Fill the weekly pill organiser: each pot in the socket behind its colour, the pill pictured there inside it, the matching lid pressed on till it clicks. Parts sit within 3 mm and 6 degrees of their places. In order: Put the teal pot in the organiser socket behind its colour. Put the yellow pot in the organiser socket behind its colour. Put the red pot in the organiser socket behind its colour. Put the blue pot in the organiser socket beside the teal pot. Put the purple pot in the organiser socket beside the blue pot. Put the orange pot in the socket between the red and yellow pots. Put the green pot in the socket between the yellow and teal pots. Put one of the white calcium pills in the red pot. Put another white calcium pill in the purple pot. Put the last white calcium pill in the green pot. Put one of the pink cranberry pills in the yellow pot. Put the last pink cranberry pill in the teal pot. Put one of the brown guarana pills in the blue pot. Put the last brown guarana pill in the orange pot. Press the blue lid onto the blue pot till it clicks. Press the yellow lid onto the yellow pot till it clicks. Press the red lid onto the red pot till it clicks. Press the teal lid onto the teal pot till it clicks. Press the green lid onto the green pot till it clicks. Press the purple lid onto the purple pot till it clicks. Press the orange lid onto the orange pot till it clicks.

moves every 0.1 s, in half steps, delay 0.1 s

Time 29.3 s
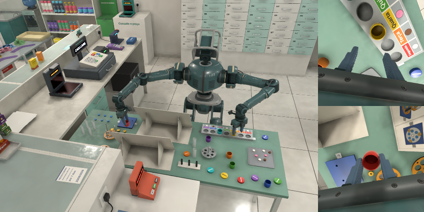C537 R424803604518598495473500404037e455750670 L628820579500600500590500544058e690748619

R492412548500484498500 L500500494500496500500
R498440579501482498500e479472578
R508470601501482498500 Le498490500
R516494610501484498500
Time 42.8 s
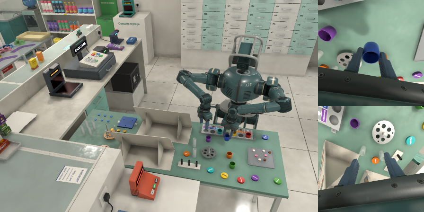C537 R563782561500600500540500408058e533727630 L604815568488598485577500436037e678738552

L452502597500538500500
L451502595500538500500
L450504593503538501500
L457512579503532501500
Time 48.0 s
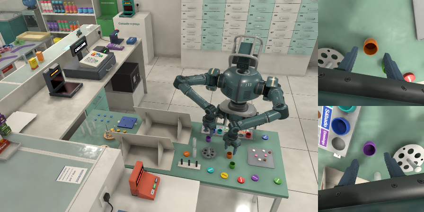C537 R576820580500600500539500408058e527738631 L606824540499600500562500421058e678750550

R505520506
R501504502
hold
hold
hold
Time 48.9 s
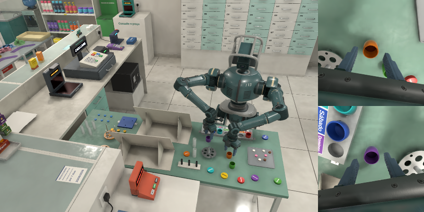C537 R577828581500600500540500408058e528741629 L606828540500600500562500421058e678751550

R499528498 L500528500500500500500
R500518500 L502520499
R500510500
hold
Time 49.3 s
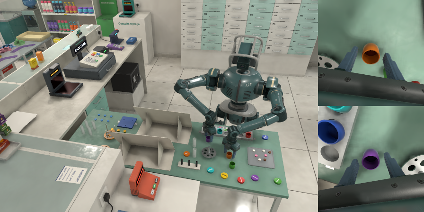C537 R577833580500600500540500408058e528745628 L606833540500600500562500421058e676755550

hold
R500498500500500500474 L500500500500500500474
hold
hold
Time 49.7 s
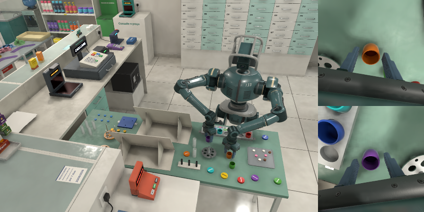C537 R577833580500600500540500408058e528745627 L606833540500600500562500421053e676755550

hold
hold
hold
L500500500500500500494
R500500500500500500493
R500500500500500500504
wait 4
R501474502 L501478502500496500500
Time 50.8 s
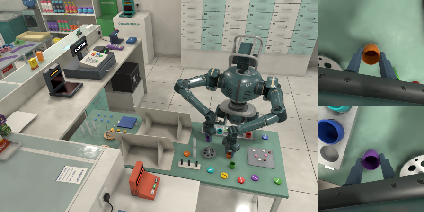C537 R577833580500600500540500408037e528745627 L606833540500600500562500421037e676755550

R501448506 L503452503500490500500
R499430522 L519436509500478500500e526452499
R499432542 L539436517500470500500
R499452566 L554444526500466500500
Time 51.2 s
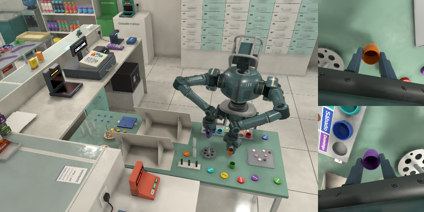C537 R577822583500600500540500408037e527740631 L608824542500600500570500429037e679750550

R500480581e476484557 L565460532500466500500
R500508581e479496549 L570474532500468500500
R501524570 L564482530502472499500
R498536545 L540492519502482499500
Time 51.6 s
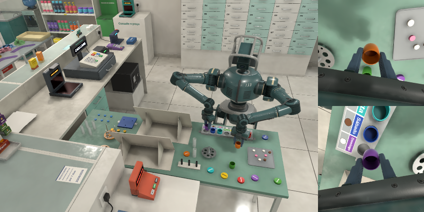C537 R577819599500600500540500408037e522737643 L622816548499600499585500448037e693741549

R498540521 L514498507
R500528504
hold
R500500500
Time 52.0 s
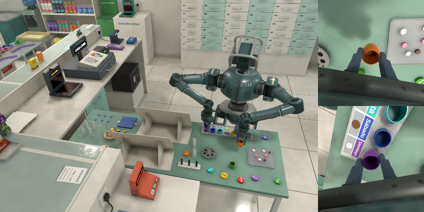C537 R576826604500600500540500408037e520741644 L625815550500600500588500452037e698740550

hold
hold
hold
R497502497
R493506494
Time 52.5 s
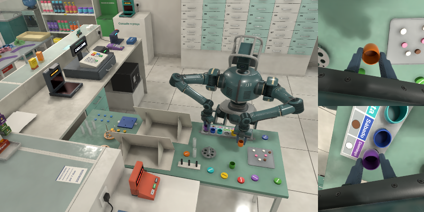C537 R576826604500600500540500408037e520741644 L625815550500600500588500452037e698740550

R494510496
R497510497
R499512498
R500514500
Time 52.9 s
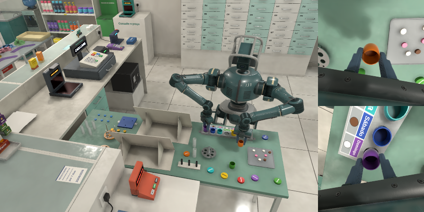C537 R575827603500600500540500408037e520742644 L625815550500600500588500452037e698740550

R500516500
R500516500
R500516500
R498514501
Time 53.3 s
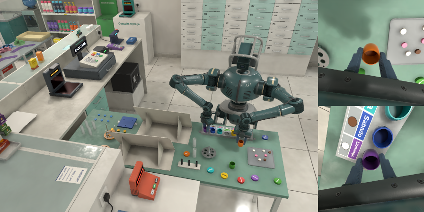C537 R575831603500600500540500408037e520743643 L625815550500600500588500452037e698740550

hold
R500504500
hold
hold
R500504500500500500513
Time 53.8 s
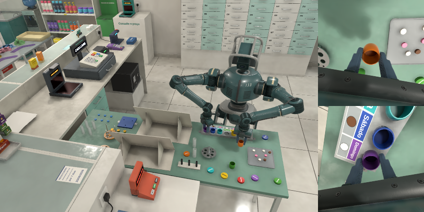C537 R575832603500600500540500408037e520744642 L625815550500600500588500452037e698740550

hold
hold
R500502500 L500500500
R500486500500502500500
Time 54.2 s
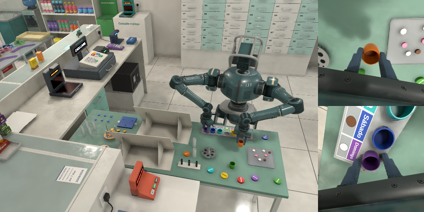C537 R575833603500600500540500408050e520744642 L625815550500600500588500452037e698740550

R499460498500504500500
R501446482500512500508
R500452456500526500500
R499466435500534500500
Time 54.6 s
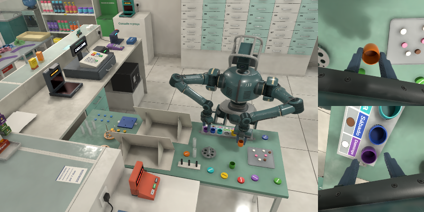C537 R575825600500600500534500406058e520741644 L625815550500600500588500452037e698740550

R497476427500536500500
R498486442500528500500
R500494471500514500500
hold
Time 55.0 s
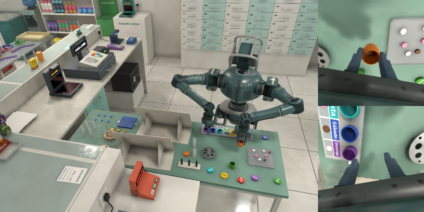C537 R575820587500600500512500401058e524739637 L625815550500600500588500452037e698740550

hold
hold
hold
B499500504
B497502517
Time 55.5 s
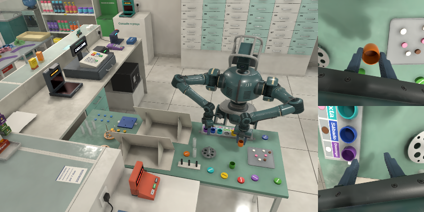C537 R575820587500600500511500401058e524739637 L625815550500600500588500452037e698740550

B493506534
B489509550
B487510561
B486510566
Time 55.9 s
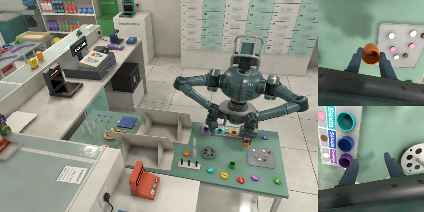C537 R584820583500600500520500402058e529739628 L638815550500600500592500460037e710740556

B486510566
B487509560
B490508548
B493505532
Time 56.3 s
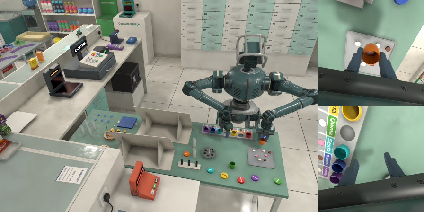C537 R607820576500600500538500408058e544739609 L665815554500600500598500478037e735740574

B497502515
hold
hold
hold
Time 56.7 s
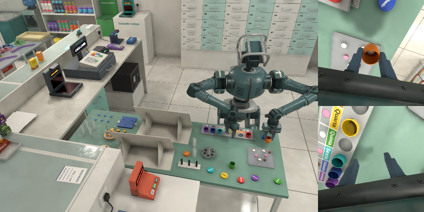C537 R614820575500600500544500410058e549739604 L674815556500600500599500484037e742740580

hold
R497500468
R492502434 L496500502500498500500
R488504411 L478502520500488500500
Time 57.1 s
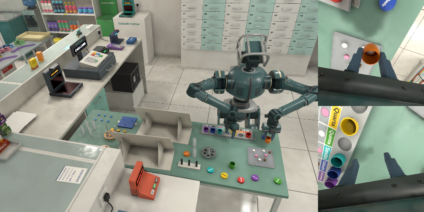C537 R613820573500600500544500410058e549740604 L673815556500600500599500484037e741740580

R487504399 L455504540500476500500
R486504393e539514466 L441506554500468500500
R486504391498500500500e545514464 L435506558500466502500
R486504391 L435508560500464502500
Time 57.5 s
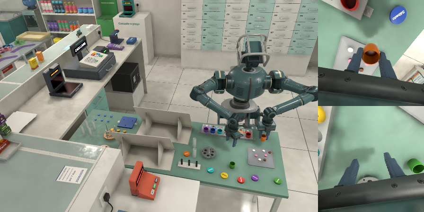C537 R611821552500600501544501410058e555743598 L665816563500600500600500499037e736739578

R486504393 L435510560500464502500
R488506395 L433512560502464500500
R489508399 L433514560502464500500e427494495
R491512419496500502500 L435520560500464502500e426494499
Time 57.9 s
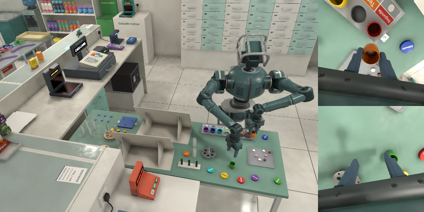C537 R608822530500600501544501410058e567749590 L652818576500600500597500525037e722738576

R493516444 L443524555500466502500
R497512472 L458532542500472500500
R499504490 L474538524500480500500
L489528509
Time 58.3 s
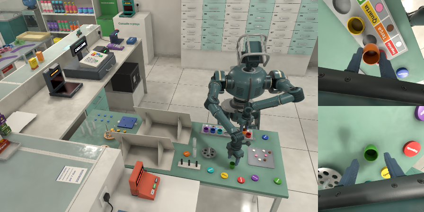C537 R607825518500600501543501410058e578755585 L640823587500600500588500547037e708738576

hold
R500500500
hold
hold
